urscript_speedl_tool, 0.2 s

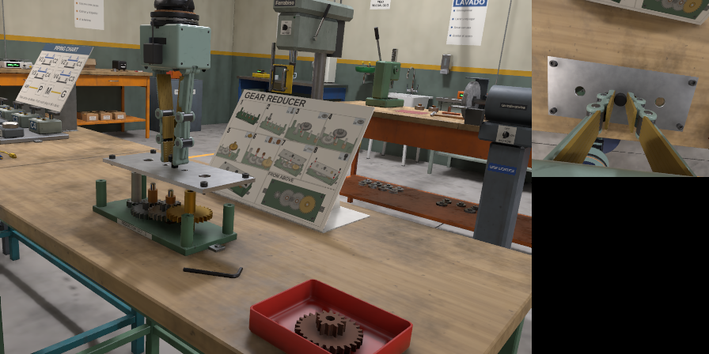R -169 194 941, 2 100 0, 75 -2 -66, 25. Base. Camera 356, 2 24 97, 100 -7 0

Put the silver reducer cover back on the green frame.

speedl(in_tool([-0.034, -0.105, 0.008, 0.00, 0.00, 0.00]), a=5)
rq_move(255)
set_base([0.000, 0.000, 0.00])
